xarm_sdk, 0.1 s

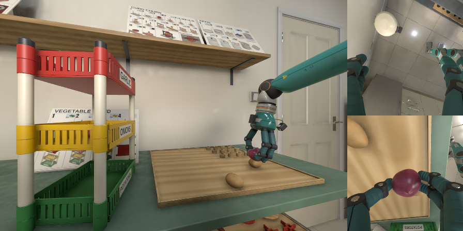R 386 -554 954, 13 20 -97, -85 53 -1, 38, tips 0 -27 145, 12 29 147, -12 28 146. L 234 522 1116, 0 0 -100, 0 -100 0, 126, tips 0 75 145, 12 -74 147, -12 -74 147. Base. Head -36 0. Camera 180 -53 1089, 81 -59 0, -59 -81 0
right.set_servo_cartesian([385.6, -554.3, 954.1, -179.6, 14.0, -121.8])
right.set_gripper_position(258)
right.move_thumb(0.0, -26.7, 144.5)
right.move_index(11.5, 29.2, 146.6)
right.move_middle(-11.5, 28.0, 146.3)
left.set_servo_cartesian([234.1, 521.7, 1116.1, -180.0, 0.0, -0.1])
left.set_gripper_position(850)
left.move_thumb(0.0, 75.1, 145.4)
left.move_index(11.5, -74.0, 146.6)
left.move_middle(-11.5, -74.0, 146.6)
base.move(0.0, 0.0, 0.0)
head.move(-36.1, 0.0)

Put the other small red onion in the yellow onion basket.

right.set_servo_cartesian([408.6, -500.9, 979.6, -179.8, 22.0, -121.9])
right.set_gripper_position(158)
right.move_thumb(0.0, -0.6, 133.8)
right.move_index(11.5, 4.3, 138.6)
right.move_middle(-11.5, 4.1, 138.3)
